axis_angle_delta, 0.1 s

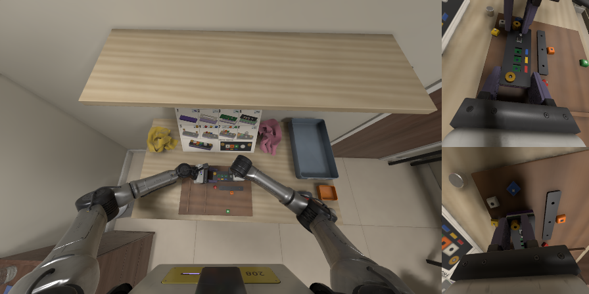R 366 -85 50, 0 0 -100, -100 0 0, 23. L 360 37 31, -3 -87 -50, -100 3 0, 52. Base. Head 0 69. Camera 216 0 832, 36 0 -93, 0 -100 0

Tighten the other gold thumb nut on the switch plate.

right position: 0.0 0.1 0.0; rotation: 0.17 -0.04 0.98 0.3; gripper: 2.9
left position: -0.1 0.0 0.0; rotation: 0.29 0.52 -0.80 0.3; gripper: 4.4
base: 0.0 0.0 0.0
head: -0.1 0.0
